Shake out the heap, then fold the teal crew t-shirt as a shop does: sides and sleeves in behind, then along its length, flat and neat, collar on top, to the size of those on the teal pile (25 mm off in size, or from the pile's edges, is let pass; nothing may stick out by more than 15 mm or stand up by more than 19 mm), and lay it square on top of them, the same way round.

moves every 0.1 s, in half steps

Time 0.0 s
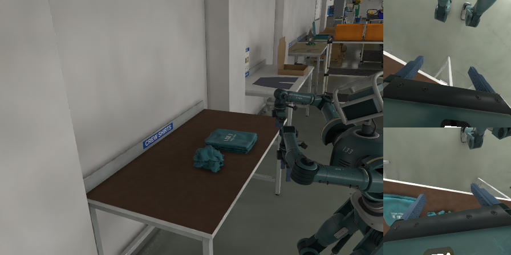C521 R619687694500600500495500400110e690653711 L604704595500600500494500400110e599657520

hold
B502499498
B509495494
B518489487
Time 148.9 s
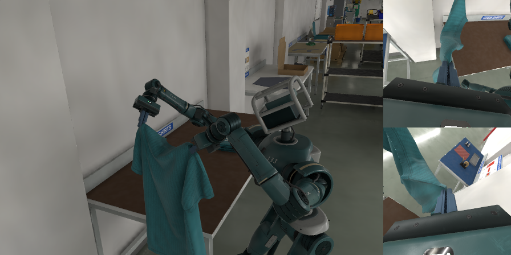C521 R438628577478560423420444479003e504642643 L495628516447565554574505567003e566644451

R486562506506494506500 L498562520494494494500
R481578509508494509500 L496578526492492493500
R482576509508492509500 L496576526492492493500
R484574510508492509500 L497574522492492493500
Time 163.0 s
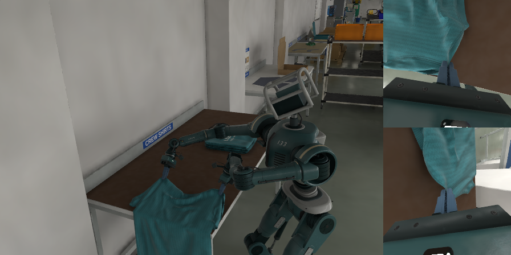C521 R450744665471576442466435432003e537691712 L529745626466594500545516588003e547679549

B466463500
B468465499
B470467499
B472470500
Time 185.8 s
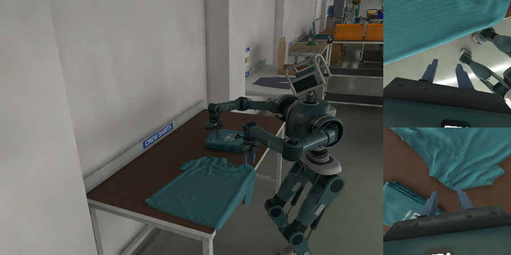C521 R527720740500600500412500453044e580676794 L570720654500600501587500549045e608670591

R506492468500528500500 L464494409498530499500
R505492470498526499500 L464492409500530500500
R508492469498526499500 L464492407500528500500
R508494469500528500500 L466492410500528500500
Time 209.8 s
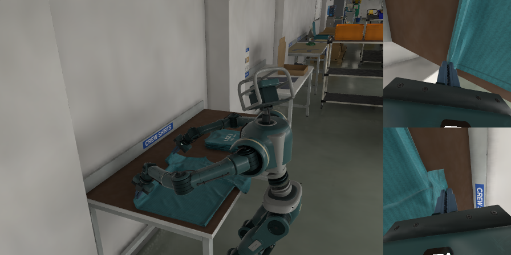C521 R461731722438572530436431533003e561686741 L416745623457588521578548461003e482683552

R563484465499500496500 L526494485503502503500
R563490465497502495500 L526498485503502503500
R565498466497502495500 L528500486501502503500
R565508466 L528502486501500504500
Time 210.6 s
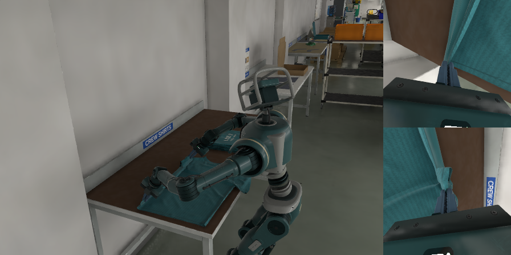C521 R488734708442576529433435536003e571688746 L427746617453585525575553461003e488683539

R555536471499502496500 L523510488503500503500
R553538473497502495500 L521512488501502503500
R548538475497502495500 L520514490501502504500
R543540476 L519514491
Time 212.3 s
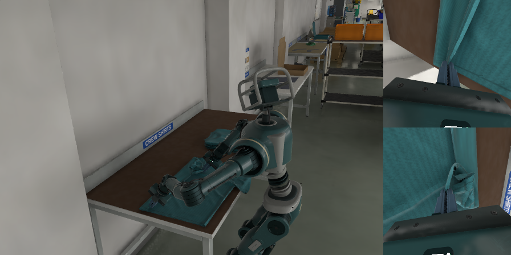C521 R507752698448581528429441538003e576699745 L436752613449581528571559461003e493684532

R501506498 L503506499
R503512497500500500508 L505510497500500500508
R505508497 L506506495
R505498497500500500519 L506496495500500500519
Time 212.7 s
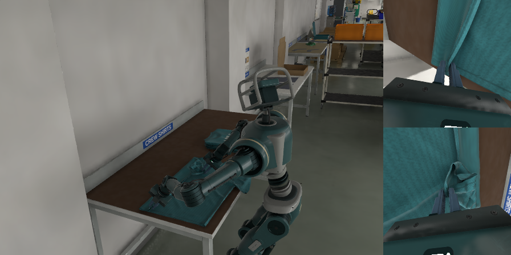C521 R508753697448581528429441538011e576699745 L436754612449581528571559461011e493685531

R507492498 L505492497
R507490498500500500503 L507490498500500500504
R514486494 L514488494
R523484488 L524484489
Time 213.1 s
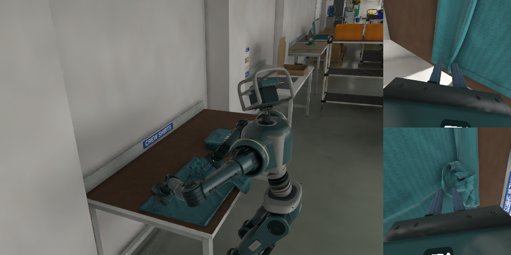C521 R511751696448581528429441538023e577699745 L439751611449581528571558461024e494684530

R525482487e499494502 L528482484
R525482487500500500503e497492501 L530482484
R527482488 L528482486
R526480489499502497500 L529478486500500500506
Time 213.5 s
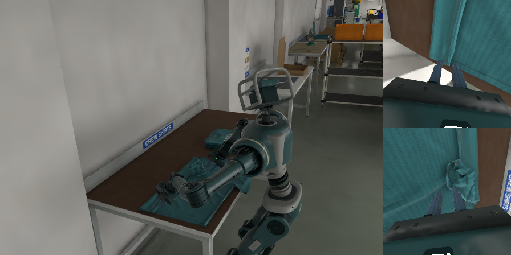C521 R516747693448581528429441539026e577698746 L445747608449581528571559461024e498681525

R520472496493504489500 L536462486494500492500
R513462504487506481505 L544446487491500482505
R510456509484508478500 L548438488488500477500
R509456511484508478503 L548438486488500477504
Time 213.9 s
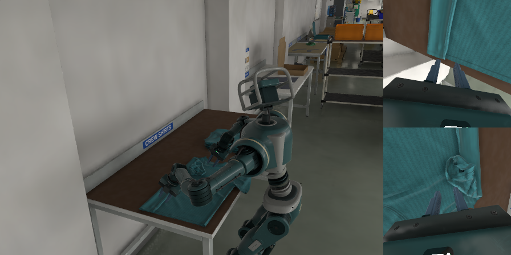C521 R519738694460589522424455547034e577693748 L455736605459588523578547458037e500677522

R512456510482508478500 L548436486486500477500
R512454508483508476500 L548436486486500477503
R510454509483508476500 L548434488488500477500
R508458509484508478500 L544440487488500479500
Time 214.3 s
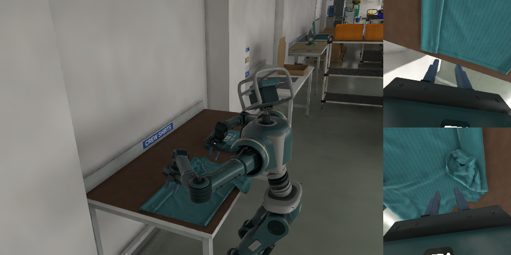C521 R521730696475596513422472556034e578687750 L463724602471595515583533455040e500673521

R507474504 L530462493492500487500
R504490501497502495503 L511486497
hold
R498500499
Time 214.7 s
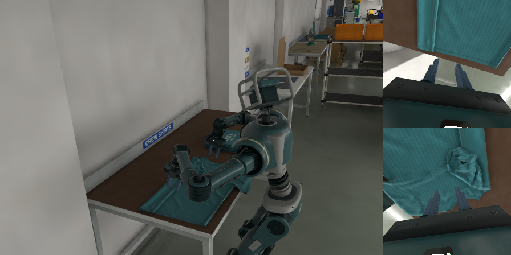C521 R522726697482598509422480559037e577685750 L467719601476596512585526454040e500672522

hold
hold
R477512512499494496500
R455524522497488491500
R447530527495486490500
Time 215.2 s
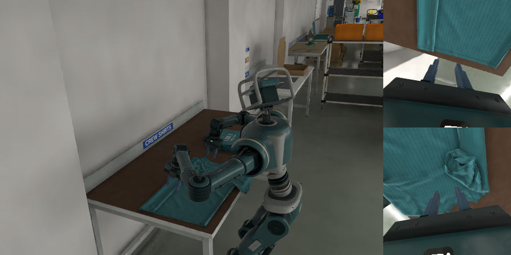C521 R517729699484598508419483555037e576686749 L467719601477596512585526454040e500672522

R447528527495486490500
R448526526497486491500
R448526526497486491503
R447526527497486491500
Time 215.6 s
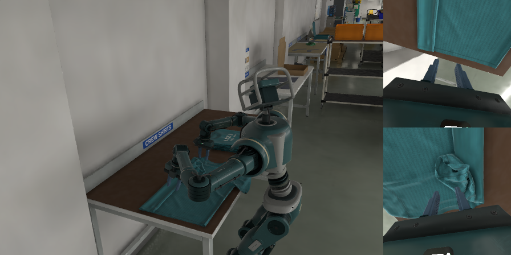C521 R506735705492600503412491547040e571687747 L467719601477596512585526454040e500672522

R447526527497486491500
R447526527497486491500
R452528525497486491500
R470530516
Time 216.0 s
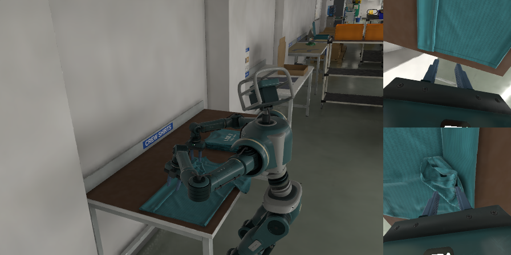C521 R495741711499600500407499538040e564688742 L467719601477596512585526454040e500672522

R487530507
R499532502
R500530500
R500520500
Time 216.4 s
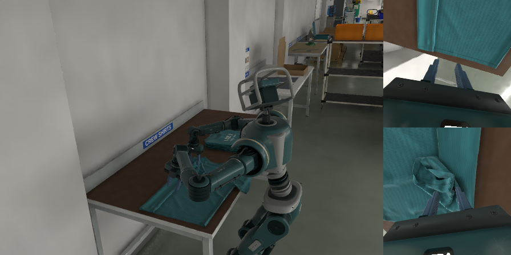C521 R494747712500600500407500537040e563691741 L467719601477596512585526454040e500672522

hold
R500500500500500500500
hold
hold
R500506500
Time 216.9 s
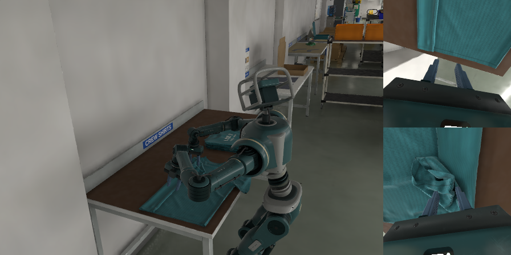C521 R494748711500600500407500537040e563691741 L467719601477597512585526454040e500672522

R501514498
R503518499
R502516501
R499516502
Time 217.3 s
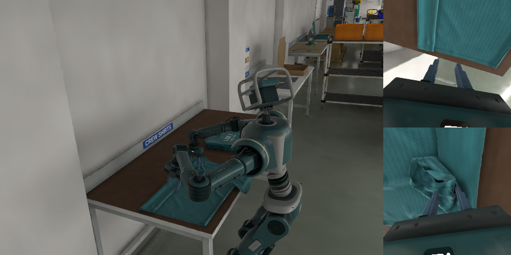C521 R494752711500600500407500537040e563693740 L467719601477597512585526454040e500672522

R500516500
R501512498
R500504500
hold
hold
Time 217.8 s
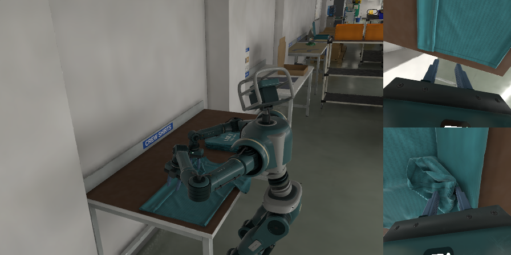C521 R494754711500600500407500537040e563694740 L467719601477596512585526454040e500672522

hold
R500500500500500500493
R501502498500500500490
R503502499500500500493
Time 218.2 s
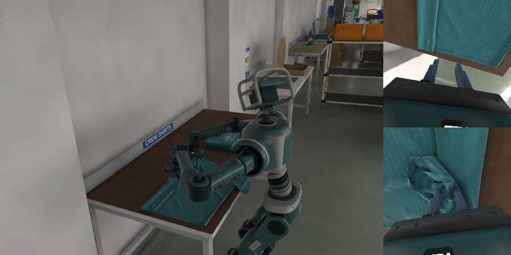C521 R494754711500600500407500537027e563694740 L467719601477597512585526454040e500672522

R503502499
hold
R500502500500500500496
hold
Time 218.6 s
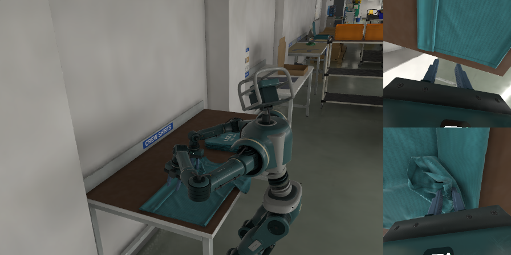C521 R494754711500600500407500537023e564694740 L467719601477597512585526454040e500672522

hold
hold
R500500500500500500495
hold
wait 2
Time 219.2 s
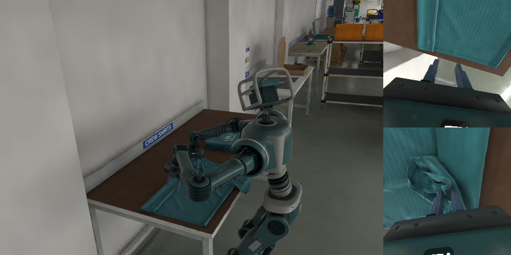C521 R494754711500600500407500537018e564694740 L467719601477597512585526454040e500672522

R502500501500500500495
hold
hold
hold
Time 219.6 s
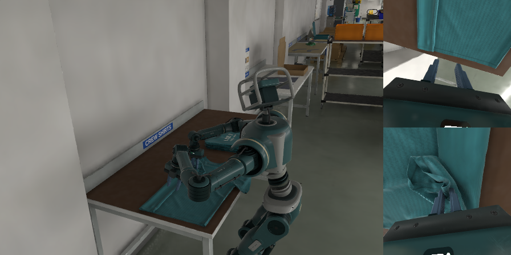C521 R494754711500600500407500537013e564694740 L467719601477597512585526454040e500672522

R500500500500500500493
R500500500500500500493
hold
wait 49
R503486499499498502500
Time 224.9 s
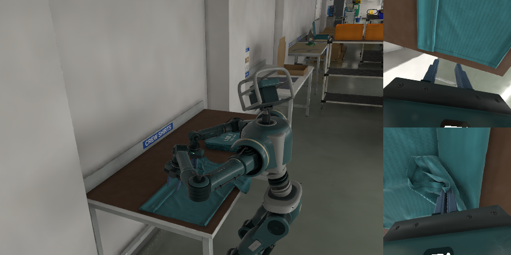C521 R494754711500600500407500537003e564694740 L467719601477597512585526454040e500672522

R507474498496496505500
R508466500496496507500
R508470500496496505500
R511478499498492508500
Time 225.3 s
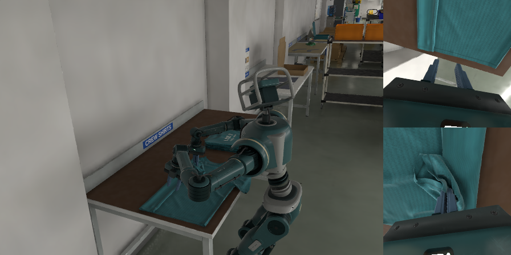C521 R496748711496600498406497534003e567692743 L467719601477596512585526454040e500672522

R513486498497490510500
R515490500495490509500
R515490500494490511500
R515490500494490511500
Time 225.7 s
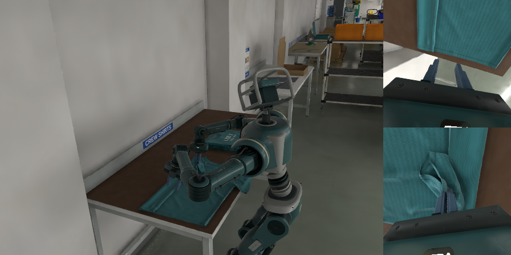C521 R499745711489599494404491527003e573691746 L467719601477597512585526454040e500672522

R515488500497490510500
R515490500497490510500
R514490502494490511500
R514490502494490511500
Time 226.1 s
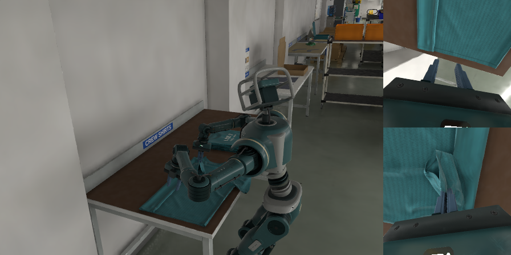C521 R502743711481598490403484521003e580691749 L467719601477597512585526454040e500672522

R513490500495490509500
R509494499498494506500
R504498501499498502500
R500500500
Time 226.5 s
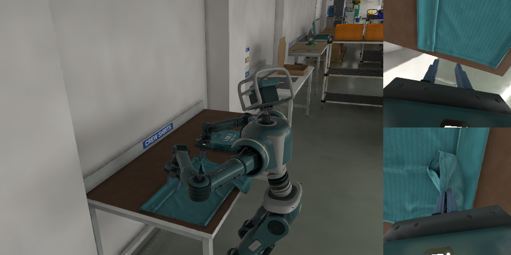C521 R504742711477597487403480516003e584690751 L467719601477597512585526454040e500672522

hold
hold
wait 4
R506504500500496508500
R515508498499490516500
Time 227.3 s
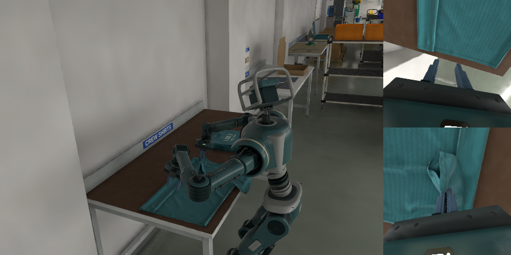C521 R504742711476596487404478515003e585691751 L467719601477597512585526454040e500672522

R519508500498490518500
R519508500498490518500
R517508499498490518500
R520508498498490518500
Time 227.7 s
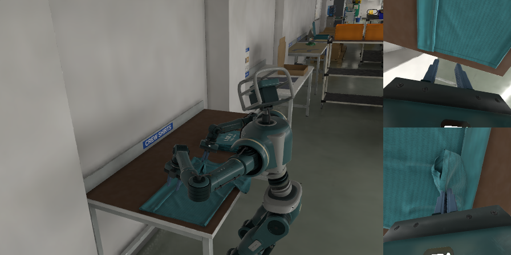C521 R508744711464592483407465508003e596691753 L467719601477597512585526454040e500672522

R519508500500490521500
R519510500500490519500
R515512498499492516500
R511514497500494515500
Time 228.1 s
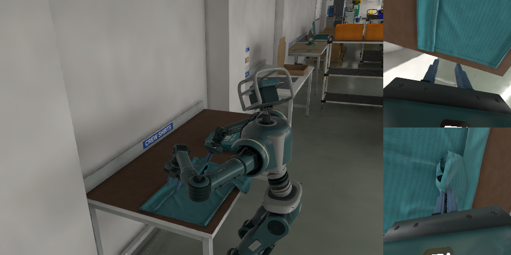C521 R512746711453586480412452502003e605691754 L467719601477597512585526454040e500672522

R511516497500498513500
R513516500502498513500
R511518499502498513500
R511516497500498513500
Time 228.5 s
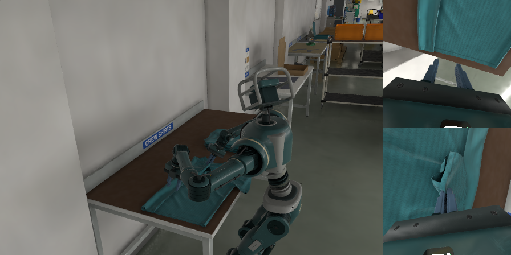C521 R514749710445581480417444500003e611691754 L467719601477597512585526454040e500672522

R511516497500498513500
R513514500503496511500
R509510499502498507500
hold
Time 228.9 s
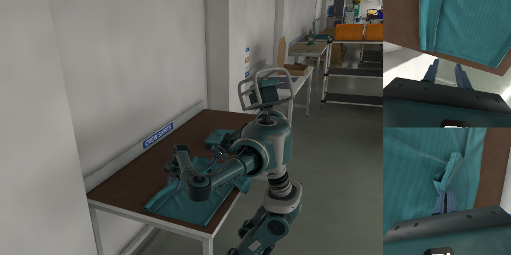C521 R517752710439577480422437498003e616691753 L467719601477596512585526454040e500672522

hold
hold
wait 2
R500500500500500500505
hold
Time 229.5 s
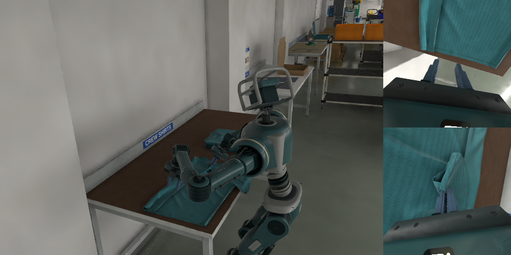C521 R517752710439577480422437498007e616691753 L467719601477597512585526454040e500672522

R500500500500500500508
hold
R502498501500500500507
hold
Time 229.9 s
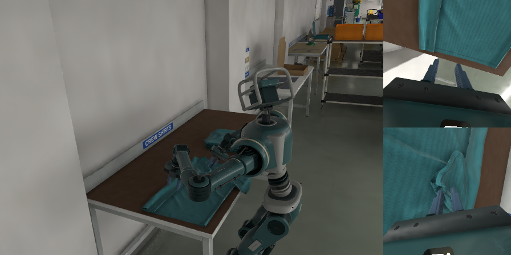C521 R517752710439577480422437498022e616691753 L467719601477597512585526454040e500672522

hold
R508500502
R516500503
R522498503
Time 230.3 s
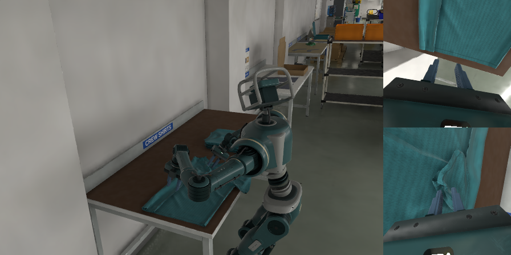C521 R519752710439577480422437498022e617690753 L467719601477597512585526454040e500672522

R522498503
R522500503
R522500505
R522500503
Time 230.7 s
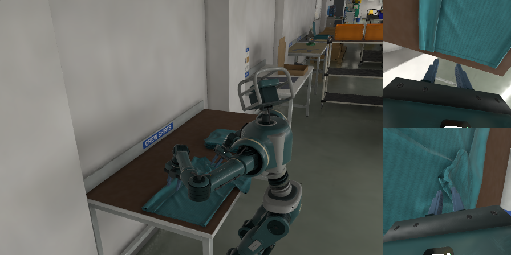C521 R523752711439577480422437498022e622687753 L467719601477597512585526454040e500672522

R522500505
R516500503
hold
hold
